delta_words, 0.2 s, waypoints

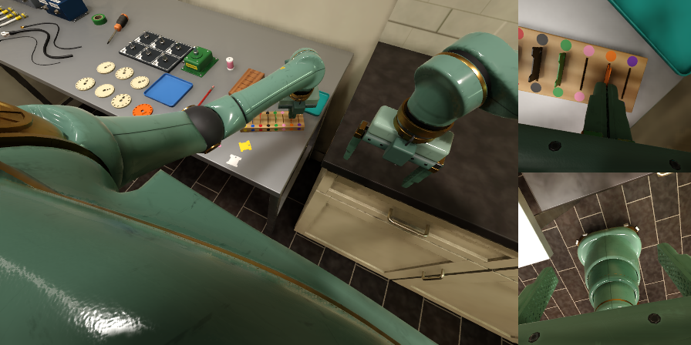R 237 387 222, 0 100 0, 85 0 -53, 110. L 108 549 512, -1 97 23, 100 0 4, 0. Camera 606, 0 88 47, 100 0 0

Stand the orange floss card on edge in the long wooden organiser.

R left 1 L down 10 away 4 tipnear 3 open 1
